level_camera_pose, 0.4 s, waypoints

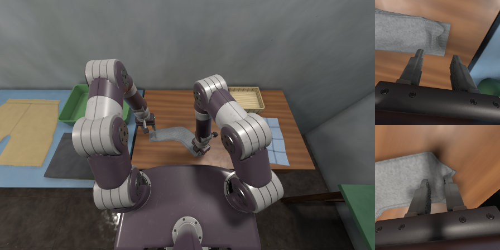R 72 828 297, -1 100 2, 67 2 -74, 27. L -224 756 409, 0 100 0, -100 0 -8, 48. Base. Head 0 60. Camera 1644, 0 87 50, 100 0 0
R518707324499600502567502426027 L444689352500600500400500492048 B500500500 E500500

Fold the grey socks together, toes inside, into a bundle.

R517707326500600500567500426009 L444689353 E500499
